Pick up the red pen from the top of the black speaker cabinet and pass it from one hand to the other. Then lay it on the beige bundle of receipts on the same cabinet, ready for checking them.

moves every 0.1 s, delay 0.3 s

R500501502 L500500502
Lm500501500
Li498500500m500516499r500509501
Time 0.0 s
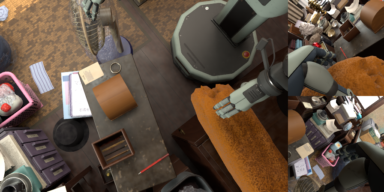C583 R470661337500600501421501439081t513490603i518589604m503590605r489590602e514598416 L559660268499600500579500561081t513510603i518411604m503411605r489410602e641608271

Li497500500m500537488r500536496
R500500501 Li496500500m501547468r502554473
Li497500500m502536463r502545457
Lm501516473r502521462
Li499500500m501504488r501504480
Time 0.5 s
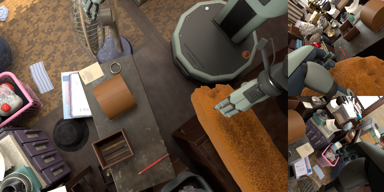C583 R470661336500600501421501439081t513490603i518589604m503590605r489590602e514598416 L559660268499600500579500561065t513510603i514411604m504455585r490457588e641608271

Lm500502494
Lm500500496r500500496
Rm500499500 Lm500500497r500499496
Ri498500500m500484499r500491501 Lr500499497
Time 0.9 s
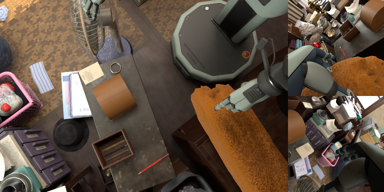C583 R470661336500600501421501439081t513490603i518589604m503590605r489590602e514598416 L559660268499600500579500561061t513511603i513411604m505463565r492467559e641607271

Ri496500500m500463488r500464495
Ri496500500m501453468r502446473
Ri497500500m502464463r502456456
Rm501484473r502480460
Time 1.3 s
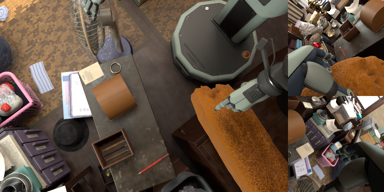C583 R470661336500600501421501439073t513490603i515589604m503562599r489566601e514598416 L559660268499600500579500561061t513511603i513411604m505463563r492466555e641607271

Rm501496488r501497478
Rm500498494
Rm500499496r500500497
Rm500500497r500500499 L499501500500498501500t500496501i500503501
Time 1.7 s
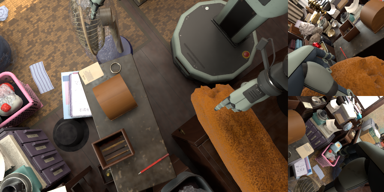C583 R470661336500600501421501439061t513489603i513589604m505537567r491534558e514598416 L559660268499600500579500561061t513511603i513411604m505463563r492466555e641607271

L496501498500496501500t500493501i500507501
L492501494500492502500t500491499i500510498
R500501502 L487500490499488504500t500490494i500511493
L484501488499485506500t500489489i500510489
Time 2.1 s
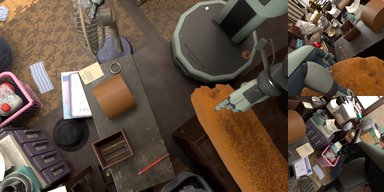C583 R471661336500600501421501439061t513489603i513589604m505537563r492534556e514598416 L559660267498600500577501564056t513507604i513415605m505463563r492466555e640607271

L483501487500483506500t500489488i500509489
L483501486500483506500t500490491i500509493
L482502486500483506500t501490496i501509497e483493505
L482502487500483506500t501490498i501509499e482492507
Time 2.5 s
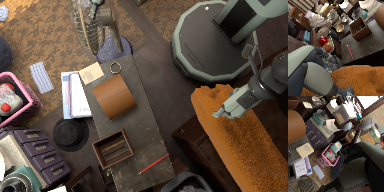C583 R471661337500600501421501439061t513489603i513589604m505537563r492534556e514598416 L551660261491600499560506580032t513491593i513431593m505463563r492466555e633605273

L483501487499482506500t501490500i501505500
L483503487499482506500i500505500
L483505487500483506500t499501500i500503499e478497507
L484507487500483506500t500496498i502510496m500500498r500500498e478497508
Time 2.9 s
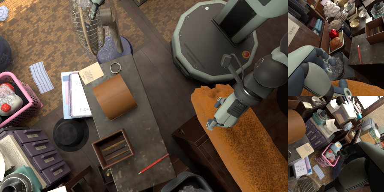C583 R471661337500600501421501439061t513489603i513589604m505537563r492534556e514598416 L545661255484599497540510591017t514481591i514440592m505463563r492466555e623601276

L485507488499482507500t500504499i500502500m501500500r500500501e476499508
L486509489499482506500t501500500m500500501r500500501e475501508
L486510489500483506500t500499500i499500501m500500501r500500501e474501510
L486513490500483506500t501490497i502509496m500500498r500500498e473503510
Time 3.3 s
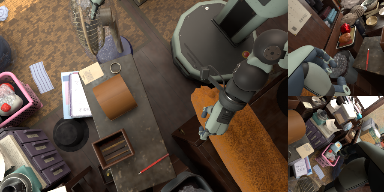C583 R471661337500600501421501439061t513489603i513589604m505537563r492534556e514598416 L538663249477597491514512598010t514478590i515447590m505463561r492466555e611599281

L487514491500483506500t500499500i500499500m500500499r500500499e472505510
L488517491500482506500t500501501m500500501e471509509
L488519491500482506500m500500501r500500501e472513506
L489522492499483506500e472517504
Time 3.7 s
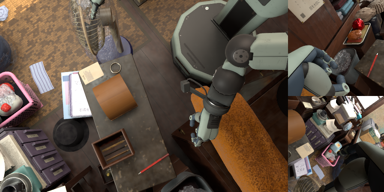C583 R471661337500600501421501439061t513489603i513589604m505537563r492534556e514598416 L532668244471595485488512599005t515474589i516450589m505463561r492466554e598599287

L490524493499483506500e473519504
L492527493500483506500e473522503
L492529494500483506500e474525502
L493531495500483505500e474527503
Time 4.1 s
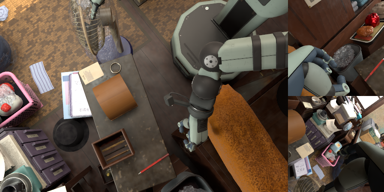C583 R471661337500600501421501439061t513489603i513589604m505537563r492534556e514598416 L526678239468592476459509591011t514477591i515444591m505463562r492466555e585606291

L493531496500483505500e476529502
L495525497500486505500e482526500
L497517498499491503500e490520498
L498509500499495502500
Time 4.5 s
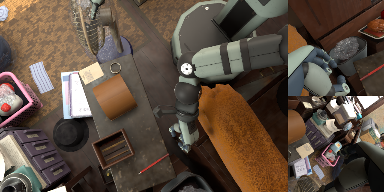C583 R470661337500600501421501439061t513489603i513589604m505537563r492534556e514598416 L524689236468590469440505580011t514477591i515444591m505463562r492466555e573617294

hold
hold
hold
hold
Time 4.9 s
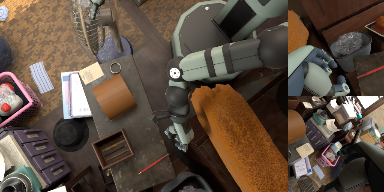C583 R471661337500600501421501439061t513489603i513589604m505537563r492534556e514598416 L523694235467588466432504574011t514477591i515444591m505463562r492466555e570622294

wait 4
L500504500
L500512496e498506498
L500522492500499501500e494511500
L500529488e491516502
L501534486500499501500e488521503
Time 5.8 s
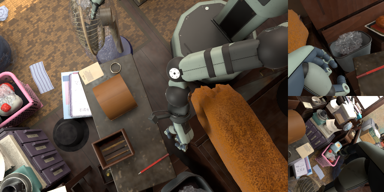C583 R471661337500600501421501439061t513489603i513589604m505537563r492534556e514598416 L523697234467588466433504574011t514477591i515444591m505463562r492466555e569623295

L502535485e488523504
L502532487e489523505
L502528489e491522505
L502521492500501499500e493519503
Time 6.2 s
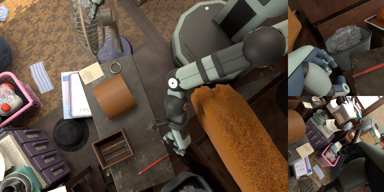C583 R470661337500600501421501439061t513489603i513589604m505537563r492534556e514598416 L523709228467588465432503573011t514477591i515444591m505463562r492466555e564631297

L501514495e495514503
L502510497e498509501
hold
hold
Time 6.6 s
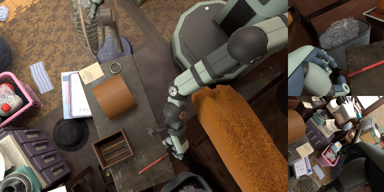C583 R470661337500600501420501439061t513489603i513589604m505537563r492534556e514598416 L522718225467588466432504574011t514477591i515444591m505463562r492466555e560638301

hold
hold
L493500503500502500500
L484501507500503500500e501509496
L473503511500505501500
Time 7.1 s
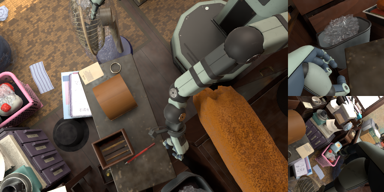C583 R470661336500600501421501439061t513489603i513589604m505537563r492534556e514598416 L523720224467588466432503574011t514477591i515444591m505463562r492466555e560639301

L468504511499506501500
L468508508499506501500
L474512504499504501500
L484512500
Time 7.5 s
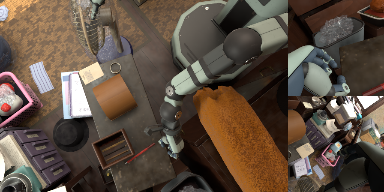C583 R471661337500600501421501439061t513489603i513589604m505537563r492534556e514598416 L513721227464588468437503578011t514477591i515444591m505463562r492466555e559645302

L491510499500501500500
L496505500
hold
hold
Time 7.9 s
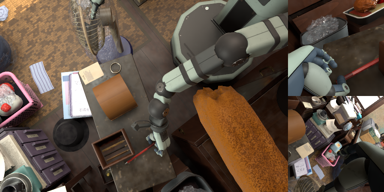C583 R470661336500600501421501439061t513489603i513589604m505537563r492534556e514598416 L505725227463588469440503580011t514477591i515444591m505463562r492466555e558657303

hold
hold
L500502501
L501505501
L501506501
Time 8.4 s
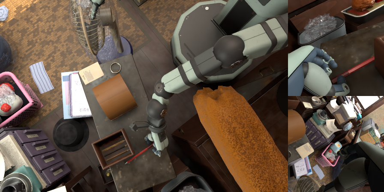C583 R471661337500600501421501439061t513489603i513589604m505537563r492534556e514598416 L505725227463588469441503580011t514477591i515444591m505463562r492466555e558657303

L501506501
L500506501
L500506501
L500505501
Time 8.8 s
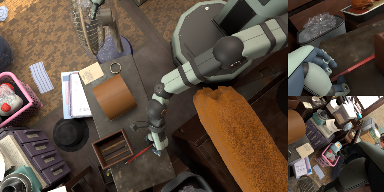C583 R471661337500600501421501439061t513489603i513589604m505537563r492534556e514598416 L505728227463588469441503580011t514477591i515444591m505463562r492466555e558659303

L500504501
L500500501
hold
hold
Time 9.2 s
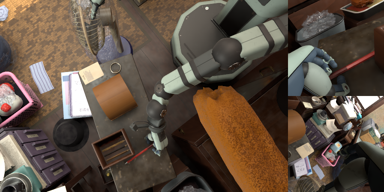C583 R471661337500600501421501439061t513489603i513589604m505537563r492534556e514598416 L505729227463587469441503580011t514477590i515444591m505463562r492466555e558662303

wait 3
Lt500499500i500501500
Lt500495500i500504500
hold
Li500504500
Li500505500
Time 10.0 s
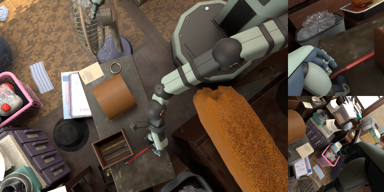C583 R471661337500600501421501439061t513489603i513589604m505537563r492534556e514598416 L505729227463588469441503580009t514476591i515445591m505463562r492466555e558662303

Lt500499500
Lt500499500i501505500
Lt500498500i501505500
Lt500497500i501505500
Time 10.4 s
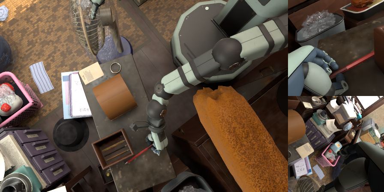C583 R471661337500600501421501439061t513489603i513589604m505537563r492534556e514598416 L505729227463588469441503580002t515472591i515451591m505464562r492466555e558662303

Lt500496500i500505500
Lt500500499i500501499
L500501501t500498498i500503498m500500499r500500499
L500502501t501496497i501503497m500500497r500500497
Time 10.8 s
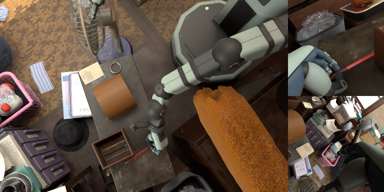C583 R471661337500600501421501439061t513489603i513589604m505537563r492534556e514598416 L505729227463588469441503580000t514470591i516455592m505464562r492466555e558662303

L500502500t501495498i501504498
L500503500m500500497
Lt500497499i500503499m500500497r500500498
L500504501r500500498
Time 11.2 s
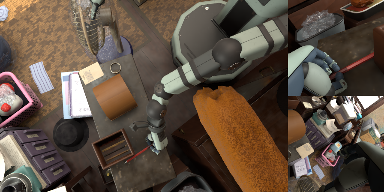C583 R471661337500600501421501439061t513489603i513589604m505537563r492534556e514598416 L505729227463587469441503580000t515471590i516455592m506463559r492466553e558662303

Lt500496499i500504498m500500497r500500498
Lr500500498
Lt500495498i501505497m500500498r500499498
Lm500499498
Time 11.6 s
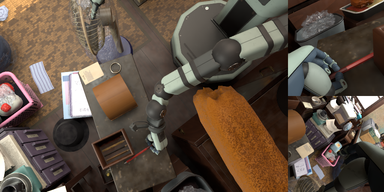C583 R471661337500600501421501439061t513489603i513589604m505537563r492534556e514598416 L505729227463587469441503580000t515470590i516455592m506463556r492466551e559663302

Lr500499498
R500501501
Rt500501500i500499500 L500503501
R500501500t500504501i500496501 L500500501
R500502499499499501500t500507501i500493501 L501495501m500500499r500499499
R499503497498499502500t500509498i500491497 L501484502
R499503496497498503500t500511493i500490492 L501471503t501497499i501504498
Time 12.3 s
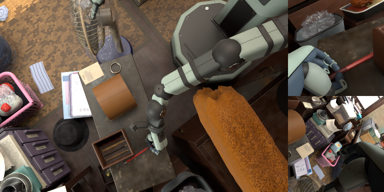C583 R471661336500600501421501439057t513492604i513586605m505537563r492534556e514598415 L505729227463588469441503580000t514470590i516455591m506462554r492465548e559663302

R499504494496497504500t500511488i500490488 L502460503t500498500i500503499m500500501r500500501
R499506492495497504500t500510488i500491489 L502453503m500501502r500501502
R499506491495497504500t500510492i500491494 L501450508501504500500t500497499m500501503r500501503
R499506491495497504500t501510497i501490498 L499452515503508500500i501503498
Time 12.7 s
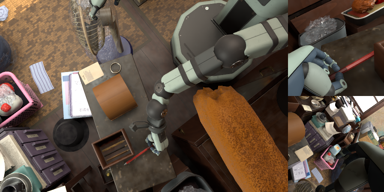C583 R470663333495600497423494437036t513506596i513572595m505537563r492534556e513599416 L505716227463587469441503580000t514471591i516455592m506462553r492464547e558651303

R499506491495497505500t501510499i501490500 L496460522505513500500t501496498e514450499
R499506491495497505500t500504500i500495500 L493474527506516500500i501504498
R499506491495497505500i500495500 L491485528507517501500t501495498m500499499r500500499
R498506491495497504500 L490492529507518501500m500499498r500499498
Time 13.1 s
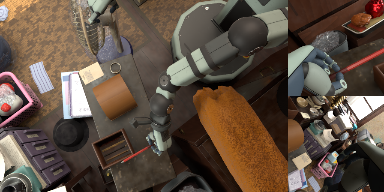C583 R469665328489599489426485434018t514517591i514560592m505537563r492534556e511601416 L504698234459589479452499588000t514471591i516455592m506463556r492465550e561629305

R498506491495497504500t500501500 L491496529507518501500t500496498i500503498
R499506491495497504500t501504500i500499500 L491497529507518501500t500498498m499500500r499500500
R499507491495497505500 L491498528508517500500m500501502r500501501
R499508490495497505500t500502499i500497499m500500499r500500499 L490498528508517500500r500501502
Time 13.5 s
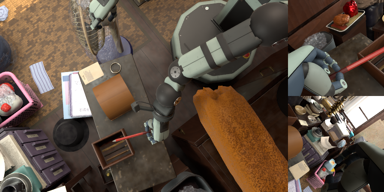C583 R468667324484597483430477432017t513518591i514557592m505537563r492534556e509603415 L500695245455589496474491596000t514470591i516455592m506462554r492464548e567617306

R499508490495497504500t500499500i500500499m501500500r500500499 L490498528507518501500t501497499i501502499
R499509490495497504500t500501500i500501500m501500500r499500500 L490497529507518501500
R499509490495497505500i500501500m500500501r500500501 L490498529507517501500
R500510489495497505500 L489498529507518501500
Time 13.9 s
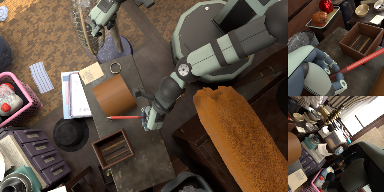C583 R468670319479595476435468431013t514521590i514555591m505537562r492534555e506606413 L496694258456588517499481598000t514471590i516455592m506463556r491465550e571612304

R500511488495497504500m499500500 L490498528507518501500
R500512487495497504500 L490498528507518501500
R500514488495497504500 L489498529507518501500
R501515488496497504500 L489498529508517500500
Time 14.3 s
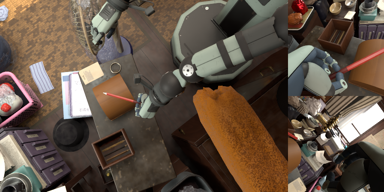C583 R467674313474591467441458431012t514522591i514557591m505537563r492534556e503609411 L491693271463585539527470591000t515471591i517455592m506463556r491465550e573611302

R501514489497498503500 L490498527507516500500
R502512490497498503500 L492499523506514501500
R502509493 L494499518504511501500
R501507497 L496499512503507501500
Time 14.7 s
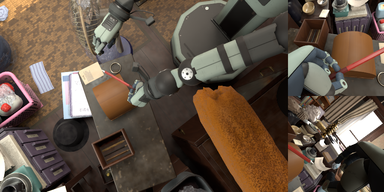C583 R468679308471588462445452431012t514522591i514557591m505537562r492534556e501614406 L488692282473580553546463580000t515471591i517455592m506463556r491465550e573613299

L498500507
R500502501 L500501503501501500500
hold
hold
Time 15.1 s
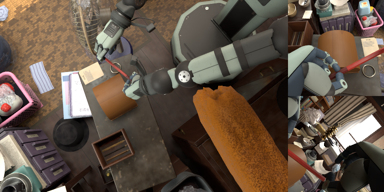C583 R468682305470587461447450431012t514522591i514557591m505537562r492534556e500615404 L486692287478578559555460573000t515471591i517455592m506463556r491465550e573614297

hold
hold
hold
R500501503
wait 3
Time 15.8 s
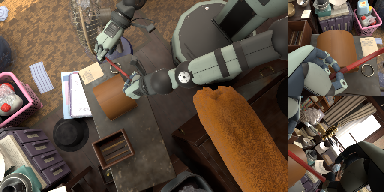C583 R468682305470587461447450431012t514522591i514557591m505537562r492534556e500616404 L486692287479577560556459572000t515471591i517455592m506463556r491465550e573615297

R503503501499498499500 L500500501
R505507499498496498500
R505514498497495497500
R504517497497495496500
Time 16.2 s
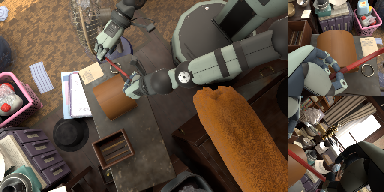C583 R469683305471587459448450431012t514522591i514557591m505537562r492534556e500616404 L486692287479577560556459572000t515471591i517455592m506463556r491465550e573615297

R502516497498496497500
R499513497
R498509498499499500500
R498506499
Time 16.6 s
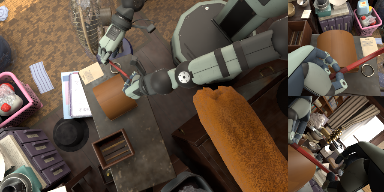C583 R470688303478587455450450429012t514522591i514557591m505537562r492534556e497621404 L486692287479577560556459573000t515471591i517455592m506463556r491465550e573615297

hold
hold
hold
Rt500503500i500497501
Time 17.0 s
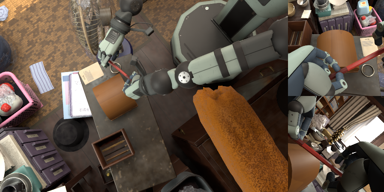C583 R470691302478586455450450429012t514522591i514557591m505537562r492534556e496623402 L486691287479577560556459573000t515471591i517455592m506463556r491465550e573615297

Rt500505500i500495501
Ri500495500
Ri501494500
Ri501494500
Rt501501500i501494500
Rt500502500i500494500
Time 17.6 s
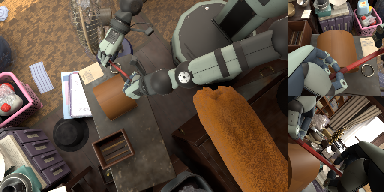C583 R470691302478586454450450429005t514526591i515552592m505536562r492534556e496623402 L486691287479577560556459573000t515471591i517455592m506463556r491465550e573615297

Rt500503500i500494499
Rt500504500
Rt500502499i500499499
Ri501497498r500500499
